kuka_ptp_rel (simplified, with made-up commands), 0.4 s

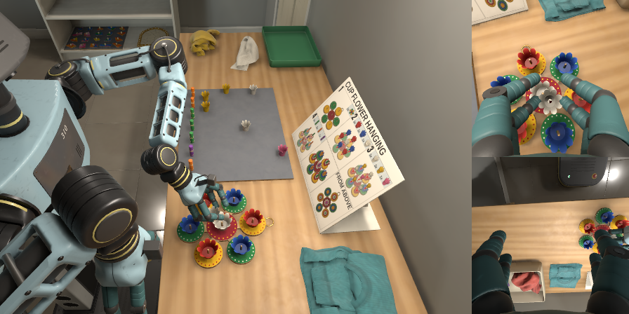R joints 156 66 -119 110 -55 112 134, 353 -301 363, 0 0 -100, 0 100 0, 112, tips 19 -66 131, 19 66 131, -19 66 131, -19 -66 131. L joints 101 19 -107 116 -128 71 2, 472 -35 126, 61 -18 -77, -29 -96 -1, 25, tips 19 21 131, 19 -21 131, -19 -21 131, -19 21 131. Torso joints 650. Base. Camera 491 -485 881, 4 65 -76, 100 -2 3

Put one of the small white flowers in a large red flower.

R: PTP_REL {A1 -0.01, A2 -0.21, A3 0.05, A4 -0.08, A5 0.11, A6 -0.03, A7 0.08}
L: PTP_REL {A1 -3.60, A2 -10.82, A3 -0.66, A4 -8.47, A5 -1.62, A6 1.25, A7 3.22}
L: SET_middle({middle_x 0.0, middle_y -0.2, middle_z -1.5})
